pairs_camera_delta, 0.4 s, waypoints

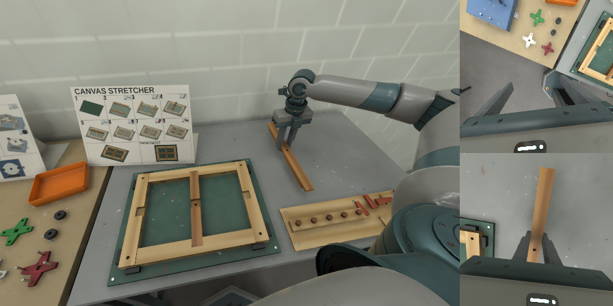R 216 -29 740, -1 69 72, 98 -15 15, 29. L -513 184 186, 0 69 72, 75 -48 45, 128. Base. Head -25 46. Camera 565, 0 -69 -72

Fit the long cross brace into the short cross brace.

R: position x=-53 y=+59 z=-77 rotation rx=-0.4 ry=-14.9 rz=-16.1 grip=-29 | L: position x=+0 y=+0 z=+0 rotation rx=+0.1 ry=+0.1 rz=-0.1 | base forward=+0 left=+0 turn_left=+0.0
